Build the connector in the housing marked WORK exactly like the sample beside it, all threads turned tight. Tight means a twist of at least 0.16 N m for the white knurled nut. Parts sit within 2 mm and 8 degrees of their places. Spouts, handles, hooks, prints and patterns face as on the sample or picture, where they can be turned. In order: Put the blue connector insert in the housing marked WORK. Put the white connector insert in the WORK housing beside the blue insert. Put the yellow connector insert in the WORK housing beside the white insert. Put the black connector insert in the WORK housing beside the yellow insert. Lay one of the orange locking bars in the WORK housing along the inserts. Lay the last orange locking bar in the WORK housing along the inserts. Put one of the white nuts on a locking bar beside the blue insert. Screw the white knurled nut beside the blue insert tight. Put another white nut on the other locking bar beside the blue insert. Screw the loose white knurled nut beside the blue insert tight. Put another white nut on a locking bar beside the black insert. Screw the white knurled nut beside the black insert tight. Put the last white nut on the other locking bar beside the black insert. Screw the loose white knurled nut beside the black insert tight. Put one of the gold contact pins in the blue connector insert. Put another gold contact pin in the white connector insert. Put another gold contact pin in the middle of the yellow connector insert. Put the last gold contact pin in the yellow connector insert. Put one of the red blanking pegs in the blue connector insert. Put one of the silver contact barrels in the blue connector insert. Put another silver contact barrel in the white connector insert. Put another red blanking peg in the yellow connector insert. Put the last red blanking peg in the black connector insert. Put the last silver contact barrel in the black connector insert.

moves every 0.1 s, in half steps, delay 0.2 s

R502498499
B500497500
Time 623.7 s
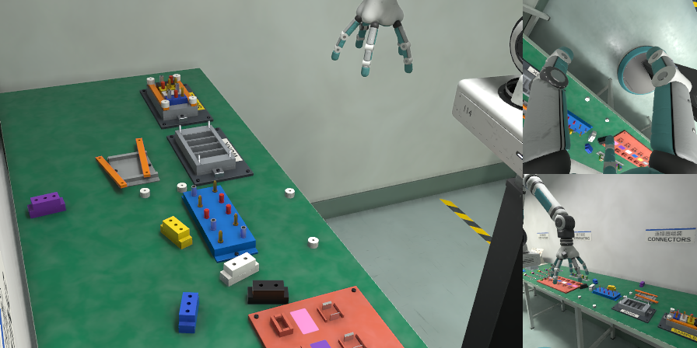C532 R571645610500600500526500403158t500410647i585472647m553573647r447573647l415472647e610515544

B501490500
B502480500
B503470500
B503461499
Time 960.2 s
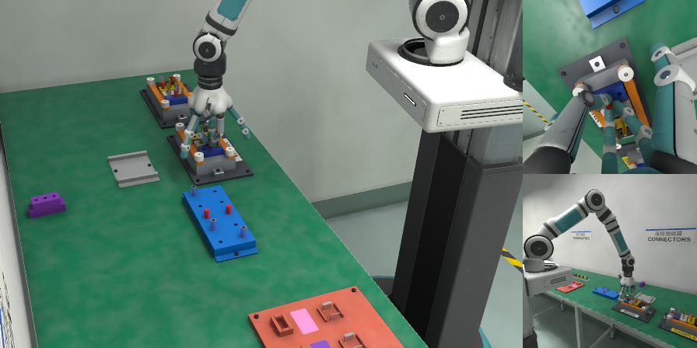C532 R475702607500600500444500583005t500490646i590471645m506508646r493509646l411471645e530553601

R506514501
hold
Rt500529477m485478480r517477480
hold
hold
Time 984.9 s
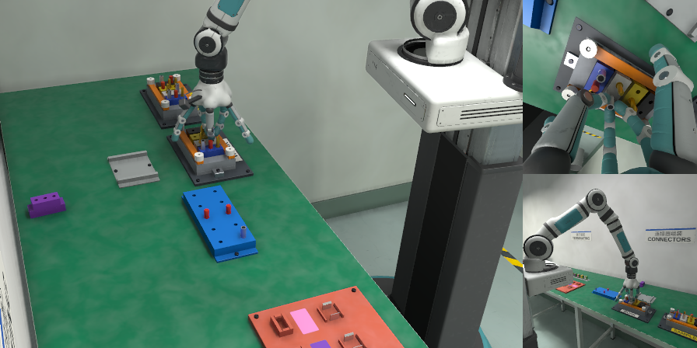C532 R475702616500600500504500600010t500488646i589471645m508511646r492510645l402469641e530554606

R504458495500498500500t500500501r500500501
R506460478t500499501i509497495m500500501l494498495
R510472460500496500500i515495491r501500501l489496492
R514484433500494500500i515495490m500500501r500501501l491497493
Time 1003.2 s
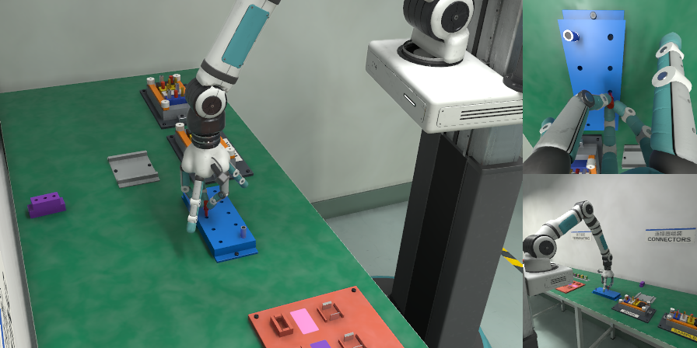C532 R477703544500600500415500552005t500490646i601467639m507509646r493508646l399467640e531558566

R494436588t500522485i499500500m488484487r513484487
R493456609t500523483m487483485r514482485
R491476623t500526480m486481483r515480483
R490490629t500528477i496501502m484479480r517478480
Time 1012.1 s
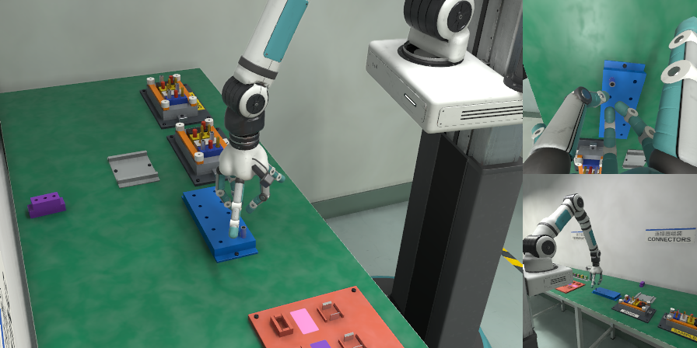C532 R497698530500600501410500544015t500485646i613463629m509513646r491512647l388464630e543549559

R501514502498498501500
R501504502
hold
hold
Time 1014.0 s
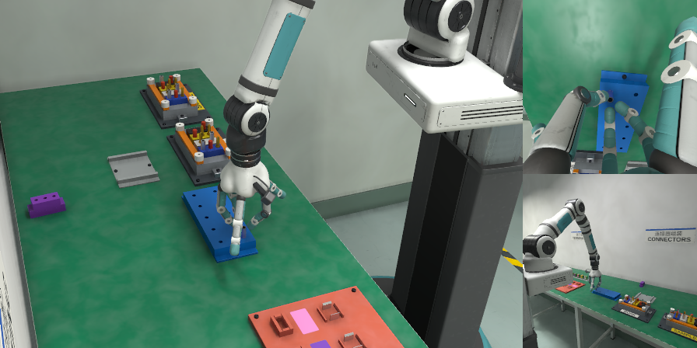C532 R497705527500600500410500544018t500483646i613463629m510514646r490513647l388464630e540554555

R501506502
hold
hold
hold
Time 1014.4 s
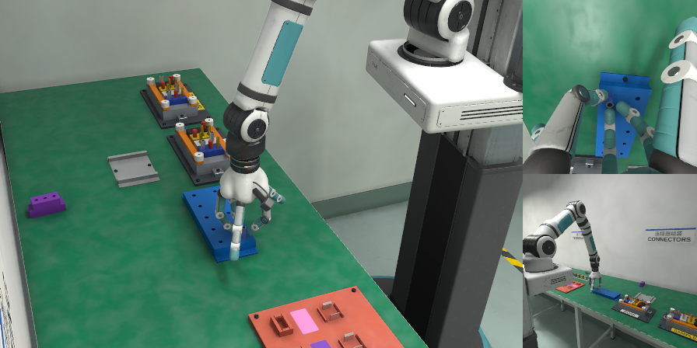C532 R497709527500600500410500544021t500482646i613463629m511515646r489515647l388464630e539557554

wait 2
Rt500503500m498498500r502497500l499500499
Rt500505500m497496500r503496500
Rr503496500
Rt500505500m497496500r503495500
Rt500505500m497496500r503495500l498499498
Rt500505500m497496500r504495500
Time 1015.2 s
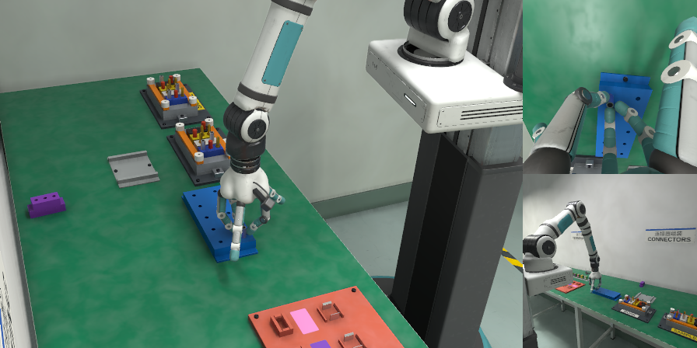C532 R497709527500600500410500544013t500486646i613463629m509512647r491512647l389464631e539557554

Rt500505497m497496497r504495497
Rt500517489i497501502m491487490r510487489l501500501
Rt500527478i494502505m485480481r516479480l504501504
Rt500529475i494502505m483478479r517477478l507502506
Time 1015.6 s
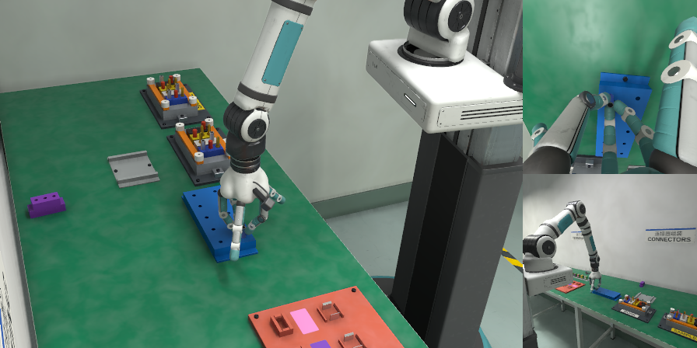C532 R497708527500600500410500544008t500489648i613463629m507510648r493509648l388464630e539557555

Rt500528476i494502505r516478479l507502506
R501492502t500527478i494502505l506502505
R501478504i494502505l505502504
R501460504i494502504l504502503
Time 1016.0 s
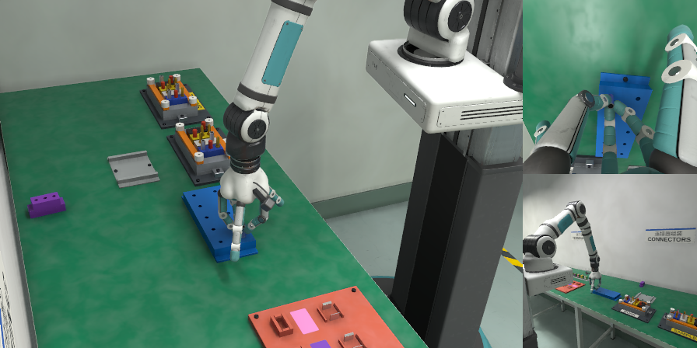C532 R497709527500600500410500544005t500491645i606465635m507509646r494508646l394465635e539557554

R499442511i494502504l503501502
R494428525i495502503
R487426548i494502503l502500501
R479432574i495502503l503501502
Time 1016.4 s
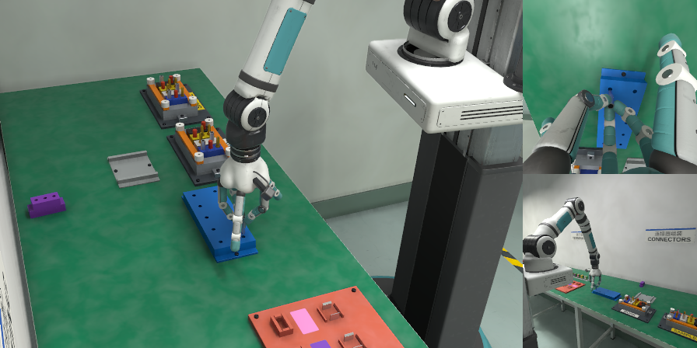C532 R497701528500600500410500544005t500491645i599468640m507509646r494508646l400468640e542551557

R469450594i495502503r517478479l503501502
R464470608i495502502l503501502
R463486616
R464494618
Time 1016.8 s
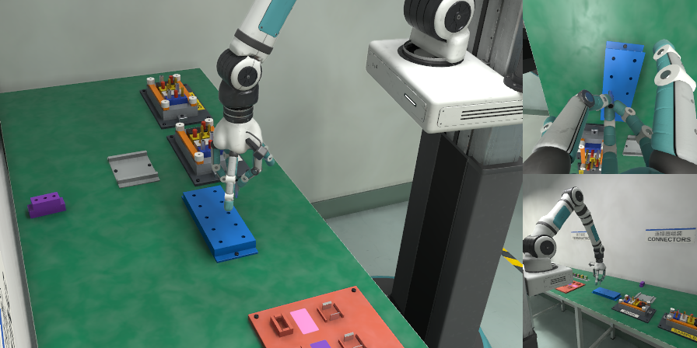C532 R492687543500600500410500544005t500491645i593470643m507509646r494508646l402468641e546542569

R464498618
R463500619
R463500619
R462498618
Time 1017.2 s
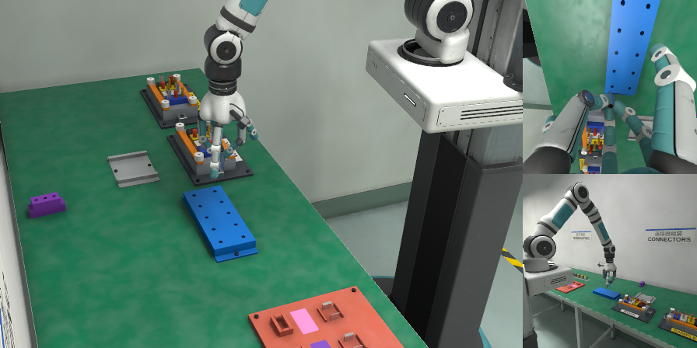C532 R483685568500600499410500544005t500491645i589471645m507509646r494508646l404469642e543541582

R463498616
R463498616r514483482
R463498616t500522482m486483483r515483483
R465500612t500493504i524492484m501504503r500504503l483495487
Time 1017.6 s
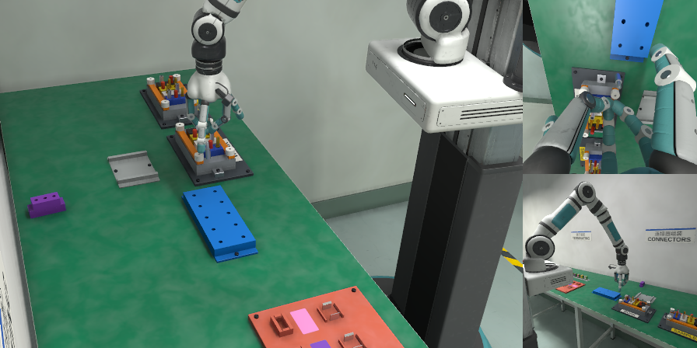C532 R474685594500600499410500544000t500495642i589471645m506505644r495503644l404469642e539543594

R468504600t500497505m499501503r502501503
R473514586t500498504
R480524566t500502502m496497502r505497503
R487532545t500504498i502499499m493493500r506495500
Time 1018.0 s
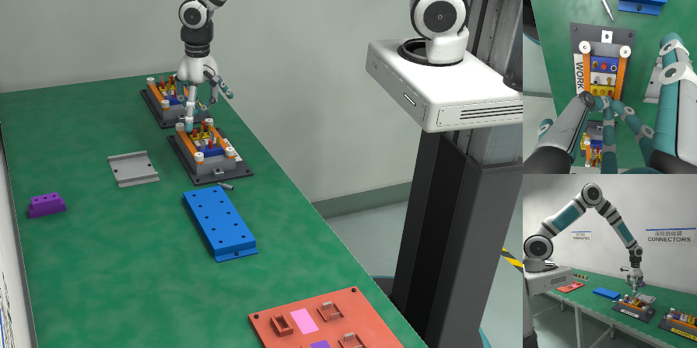C532 R466686618500600499410500544002t500492645i606466635m507507646r494505646l393465634e535549606

R492530526t500517489i496501503m488486489r513486490l502500501
R497516510t500527479i494502505m482477478r521474479l505501504
Rt500529477i492503507m481478474r522474476l508502507
Rt500521484i490503507m485483482r518480483l510503507
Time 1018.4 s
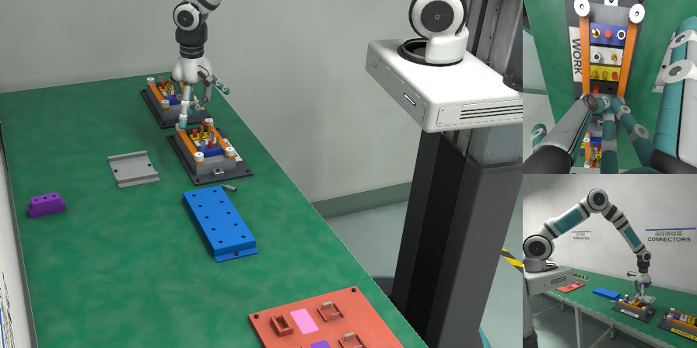C532 R462692629500600500410500544000t500494646i612463630m506505650r494503650l388464630e530555612

Rt500516488i494502504m487486486r516483486l507502505
R503494498500504500500t500509492i501500499m491491490r510490491l502501501
R507490490500510500500t500495498i509497493m499502496r501502495l492498494
R517490472499526498500t500485502i517494487m504510500r496510498l487496490
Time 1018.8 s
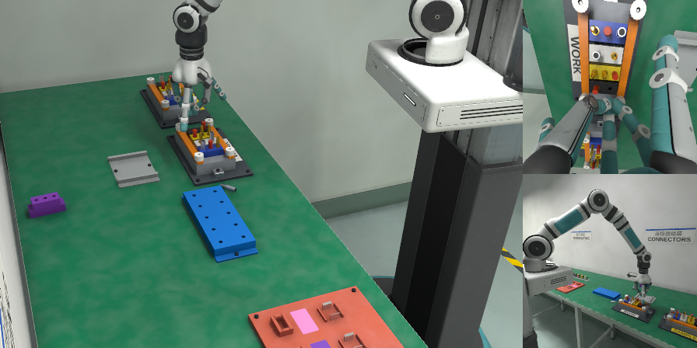C532 R462693629500600500410500544000t500497644i597468642m506505647r495504650l400467640e530556612

R528494454498544497500t500485503m505510501r494512498
R539498432498566497500m504508502l493498494
R547500416496582498500t500496501i507498494r497505500l497499497
R551502405495592496500m500501500
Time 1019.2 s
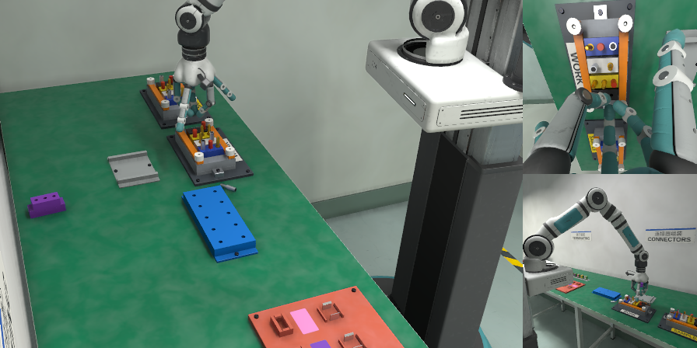C532 R465692624501600499421502561013t500485645i606465635m509512646r492510647l390464632e531553609

R556508402493596498500t500501500
R554524403494596499500i501500499m499499500
R552540407493592500500r500499500
R546550419493582500500
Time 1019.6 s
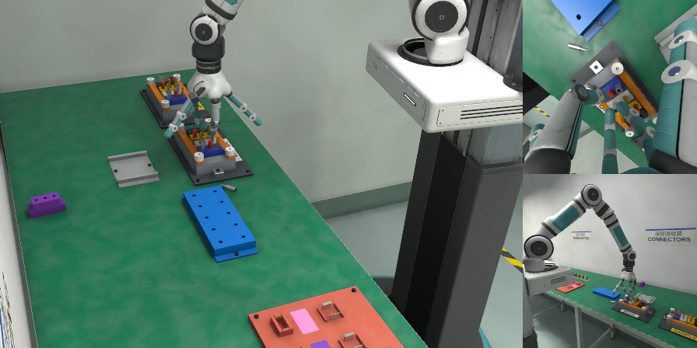C532 R476693603501600495476505597021t500481646i613463629m511515647r489515647l388464629e535547600

R540556434496568501500
R529554450496550501500t500501500m500499499r501499499
R522546466496534501500
R512534483498520501500
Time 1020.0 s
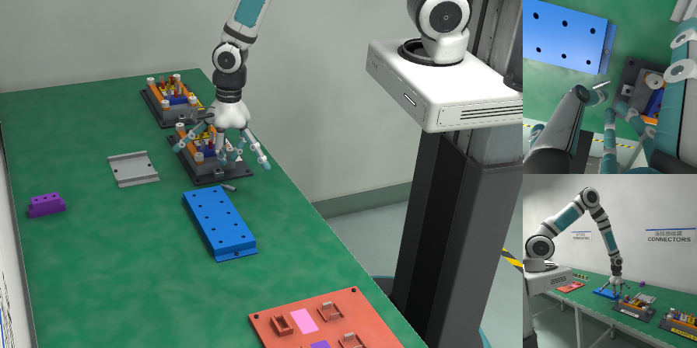C532 R486703585497600492537509593020t500482646i613463629m510514647r489515647l387463629e533549592

R505522494498508501500
R502510499498502501500
R501504502
hold
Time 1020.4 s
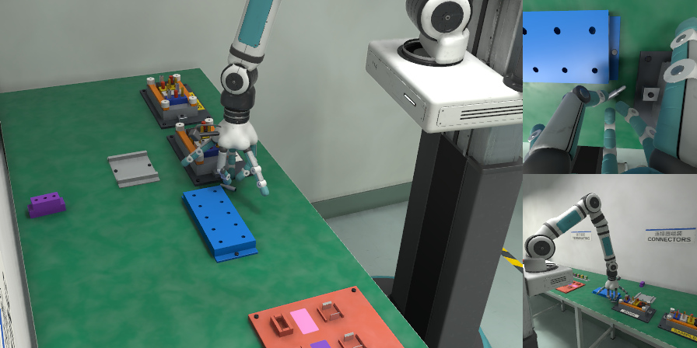C532 R489712580495599491553510584018t500483646i613463629m510513646r490514646l387463629e529554588

hold
hold
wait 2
R502502503500498500500
R505504506500496500500
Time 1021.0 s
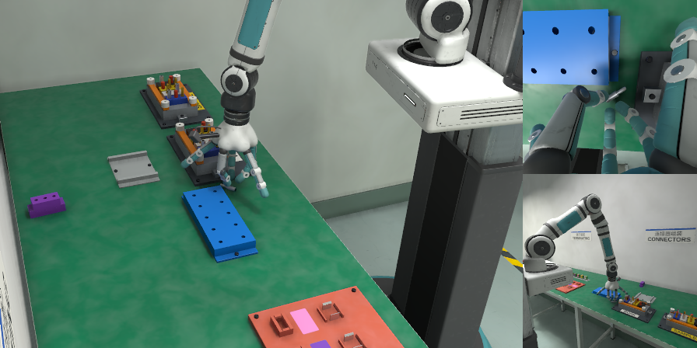C532 R489712580494599491553511584018t500483646i613463629m510513646r490514646l387463629e529555588

R502510506
R502514503
R501516502
R501514502
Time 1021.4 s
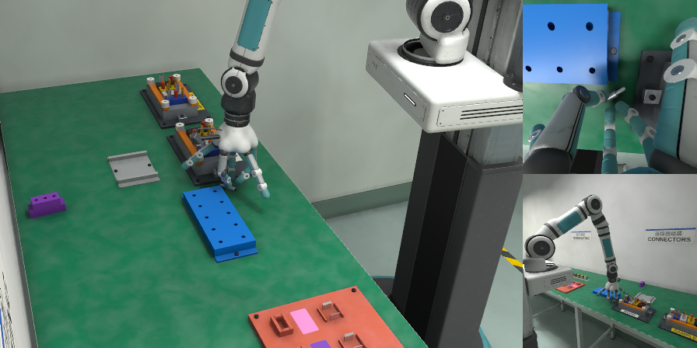C532 R489714581495599491551510585018t500483646i613463629m510513646r490514646l387463629e528556589

R501510502
hold
hold
R503500500
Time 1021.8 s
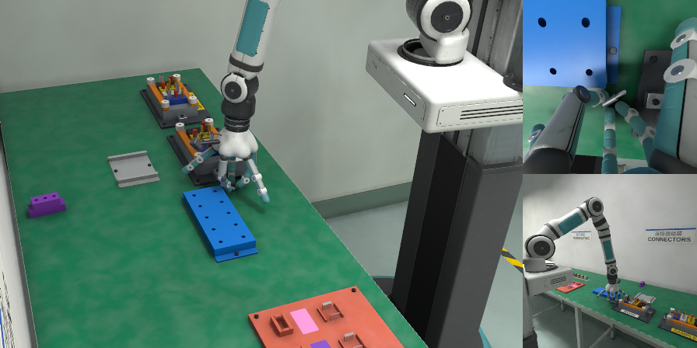C532 R489717581495599491551510585018t500483646i613463629m510513646r490514646l387463629e526558589

hold
hold
R501498502
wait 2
Rt500503500m498498500r502498500
Rt500504500m497497500r502496500
Rt500504500m497497500r502496500
Rt500504500m497496500r503496500
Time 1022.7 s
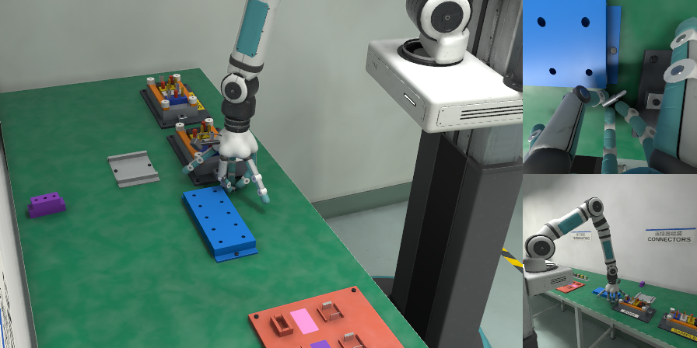C532 R489717581495599491551510585017t500484646i613463629m510513646r490514646l387463629e526559589

Rt500499500m497496500r503496500
Rm497496500r503496500
Rt500502499m499499499r501499499
Rt500507498i497501502m498497497r503497497l502501502
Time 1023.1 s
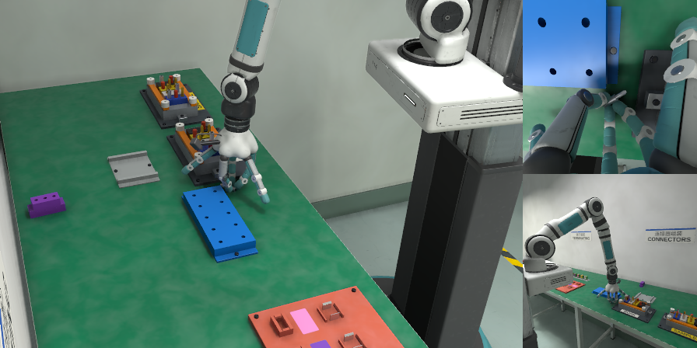C532 R489717581495599491551510585009t500487647i613463629m507510647r492510647l387463629e526558589

Rt500507497i495502505m497497496l506502505
R502500499i494502505m497496497r504496497
R506500498i494502505l506502505
R512500496500502500500l506502504
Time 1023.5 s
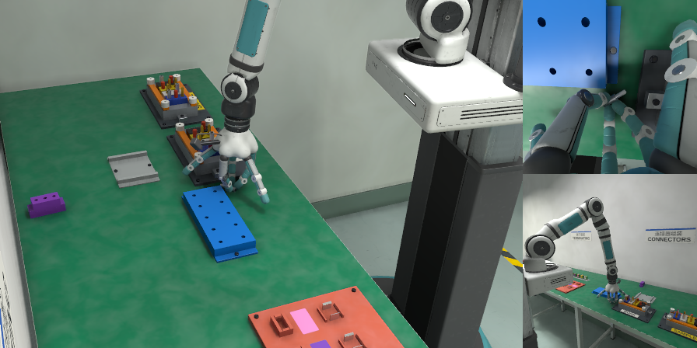C532 R489717581495599491551510585007t500488646i610464631m507509646r493509647l389464631e526558589

R518500491500504500500i495502504m496497498l505502504
R521500489500506500500i495502504l505501504
R525500486500506500500
R526500485500506500500
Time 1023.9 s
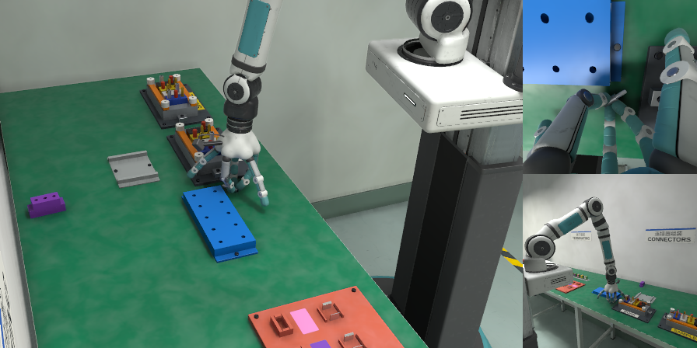C532 R491717580494599491552510584007t500488646i605466636m507509646r494509646l396467636e526558588

R526500485500508500500
R526500485500508500500
R526500485499506498500
R527500487499506498500
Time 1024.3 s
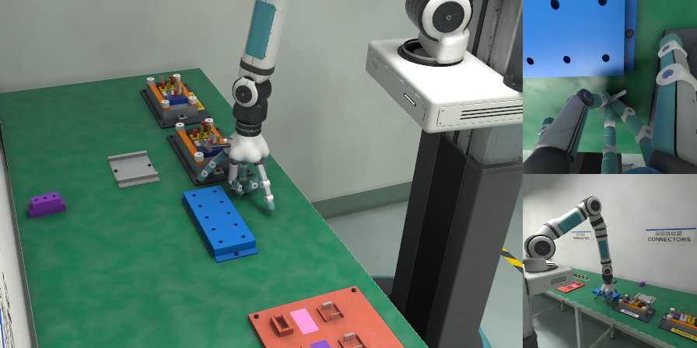C532 R496717576494599492557510582007t500488646i601468639m507509646r494509646l399467639e527557585

R524500489500506500500
R523500487500506500500
R520500490498506501500
R515500493
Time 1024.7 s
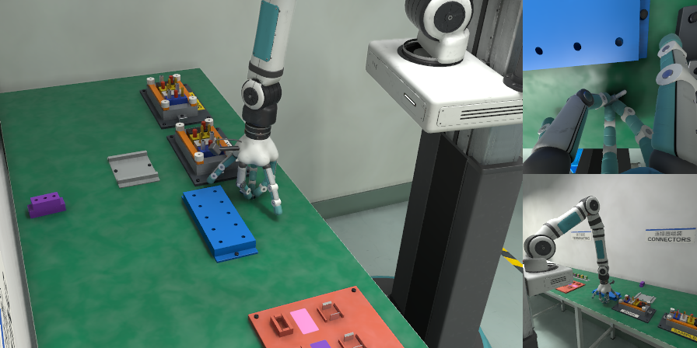C532 R502717573494600492561510579007t500488646i601468639m507509646r493509646l399467639e529556582

R510500497500502500500
R506500498
Rt500505498m495497498
hold
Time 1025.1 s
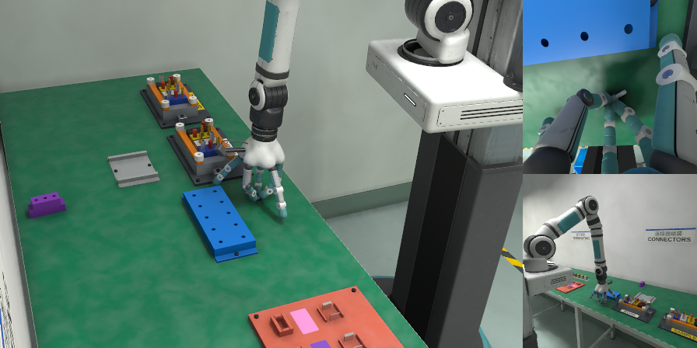C532 R505717571494599492563510577007t500488646i601468639m507509646r493509647l399467639e529555580

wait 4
Rt500503499m497499499r502498499
Rt500499500m500499500r500499500
Rm500501500r500501500
Rm501501500r499501500
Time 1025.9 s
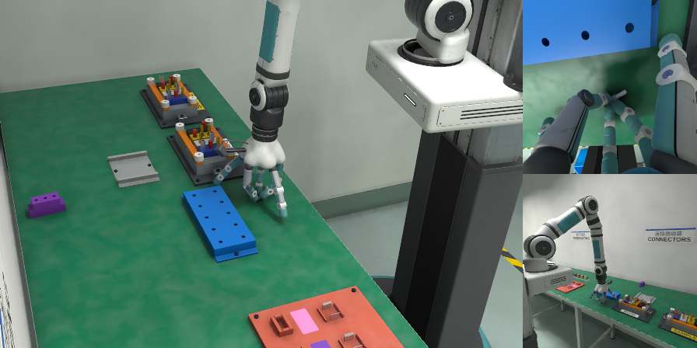C532 R505717571494599492563510577007t500488647i601468639m507509647r493509647l399467639e529555580

Rt500499500
Rm501502500r499501500
Rt500495500i501500499m503505500r496505500l499500499
Rt500493499i506498495m504507499r496506499l494498495
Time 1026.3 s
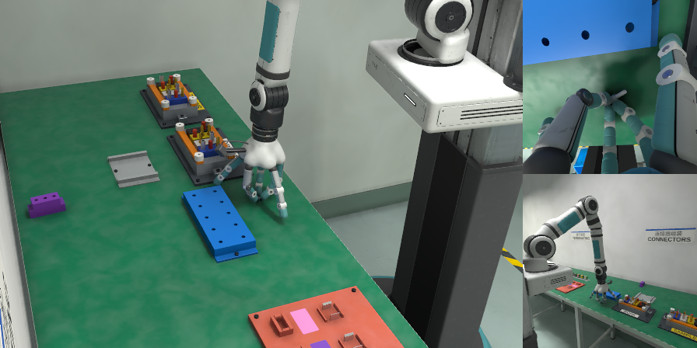C532 R505717571494600492563510577010t500487647i601468639m508510647r492510647l399467639e529555580

Ri509497493m504507500r495507500l491497493
Rt500498500i509496492m503504500r498503500l491497493
R501496502t500501501i507497494m501500501l493498494
R501494502r501499501
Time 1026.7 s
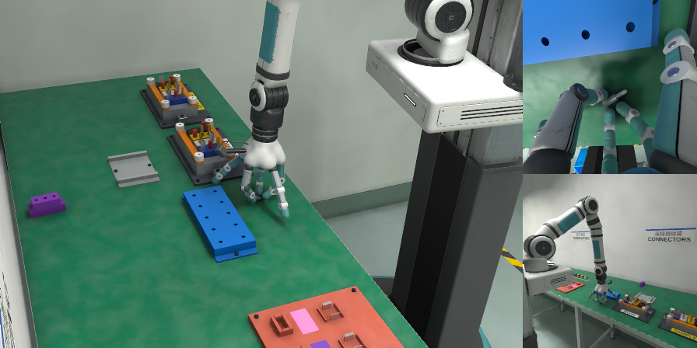C532 R505718571494600492563510577023t500480646i607466634m511516646r489516646l393465634e529555580

R501488502i503499498m499499500
R501482502r501499500
R501478502l499500499
R500480503503500498500
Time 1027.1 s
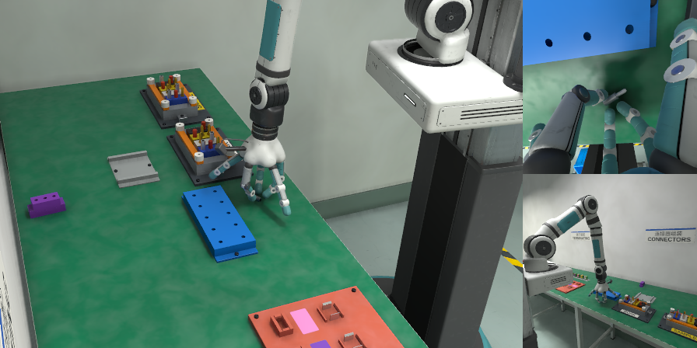C532 R505716571493599492563510577022t500481647i613463629m511515647r489515647l388464630e530554580

R498482504
R495480504505502496500
R495478504504502495500
R494478505505500494500
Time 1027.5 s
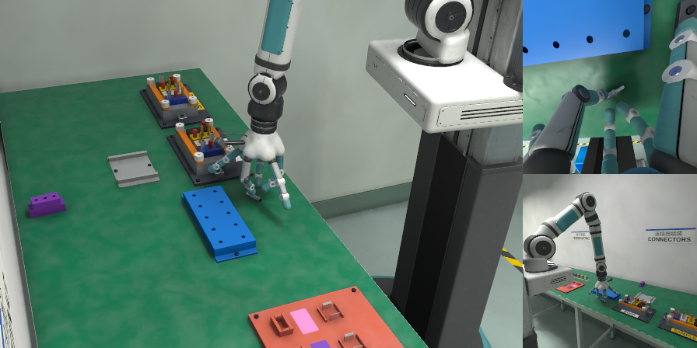C532 R504712571495600494564508577021t500481647i613463629m511515646r489515646l388464629e533551581

R493480508506500495500
R493484508508500497500
R496490505505500496500
hold
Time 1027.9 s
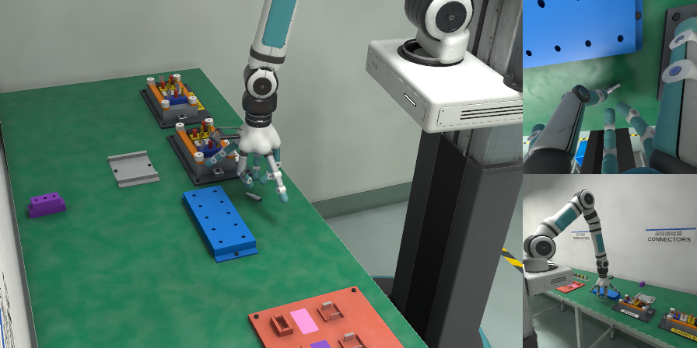C532 R503707572499600498564502577021t500481647i613463629m511515646r489515646l388464629e535548580

R500498503502500499500
hold
hold
hold
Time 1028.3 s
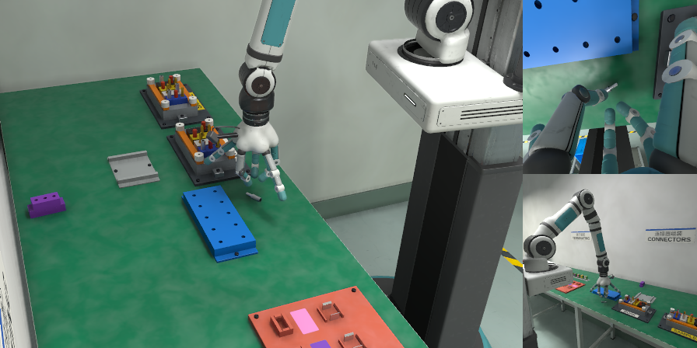C532 R502706573500600500564500577021t500481647i613463629m511515646r489515646l388464629e536548580

Rt500495502m503503502r497504502
Rt500477506m514518506r486519506
Rt500454506m528539506r471539506
Rt500442499m534547500r467545501
Rt500453494m530542494r470542494
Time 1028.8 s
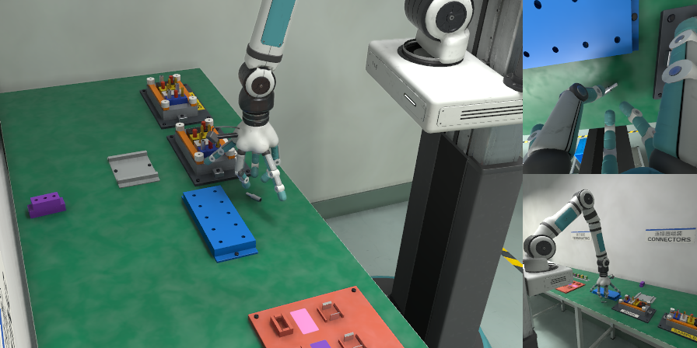C532 R502707573500600500564500577046t500468651i613463629m518524651r482525651l388464629e536548580

Rt500470493r482526493
hold
hold
hold
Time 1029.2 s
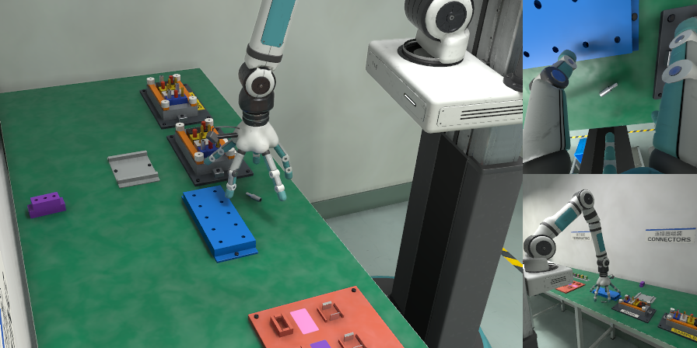C532 R502707573500600500564500577158t500412647i613463629m551570648r449570648l388464629e536548580

Rt500506500m499499499r500500499
Rt500515504m492488504r507489504
Rt500531507m489484505r511484505
Rt500531506m489484505r511484505
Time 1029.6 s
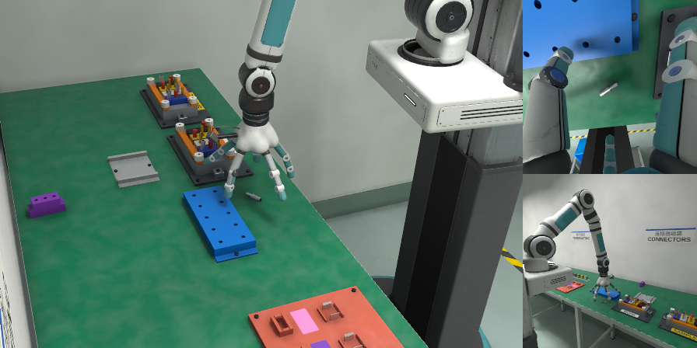C532 R502707573500600500564500577158t500413647i613463629m552571647r448572647l388464629e536548580

Rt500531503m488484503r512484503
Rt500523500m488484502r512484502
Rt500517498m488484501r512484501
Rt500511497m488484499r512484499
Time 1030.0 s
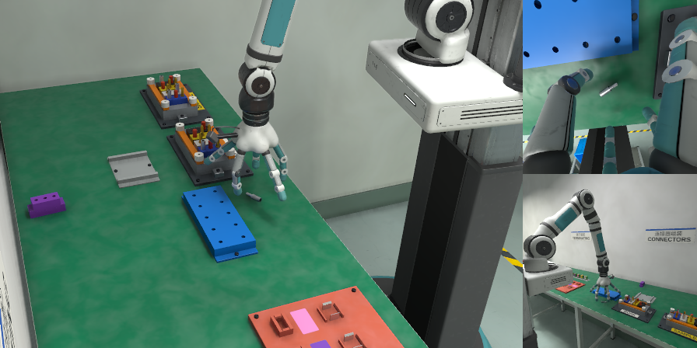C532 R502707573500600500564500577105t500449654i613463629m538552652r461553652l388464629e536548580

Rt500510495m488484498r511484498
Rt500510494m490487497r509487497
Rt500507496m493490497r507490497
Rm495493496r505493496
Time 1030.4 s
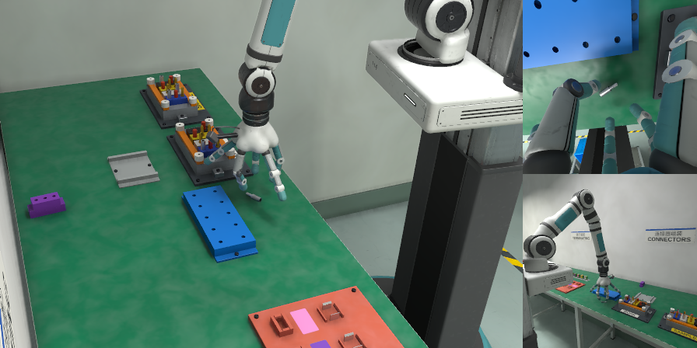C532 R502707573500600500564500577062t500466650i613463629m524533651r475534652l388464629e536548580

Rt500490499m504506495r497505495
R502500499t500490494m504505492r497504492
R503504498498502501500t500496490m502502489r499502489
R503510498t500504488m497496488r503496488
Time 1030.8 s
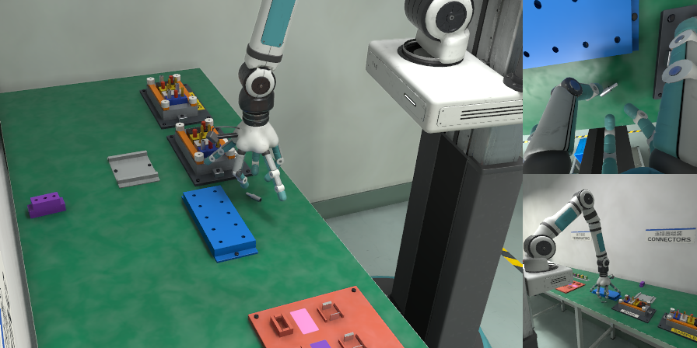C532 R502707573500600500564500577053t500466646i613463629m520528646r479528647l388464629e536548580

R503514500t500508491m495493491r505493491
R501516502t500508495m494492495r506492495
R501516502t500506498m494492498r506492498
R501516502m497496500r503495500
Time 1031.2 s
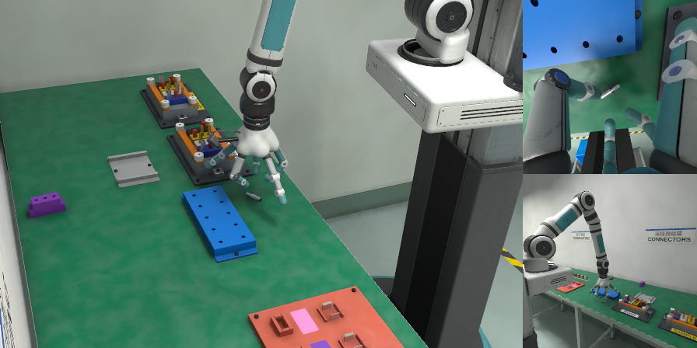C532 R503709572500600500565500576045t500469633i613463629m518525633r482525634l388464629e534549579

R501516502t500503500m497496500r503496500
R501516502t500505500m497496500r503496500
R501514502t500506501
R501508502t500505500
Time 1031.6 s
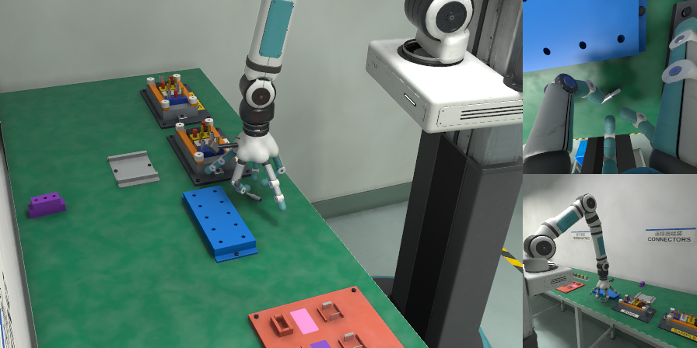C532 R503713572500600500565500576031t500475632i613463629m513518633r487518633l388464629e532553579

Rt500501499m499499499r501498499
R501500502t500504497i498501502m497496497r503496497l503501503
Rt500501500i500500499m500499500r500501500l499500500
Ri500500499m500500501r499501501
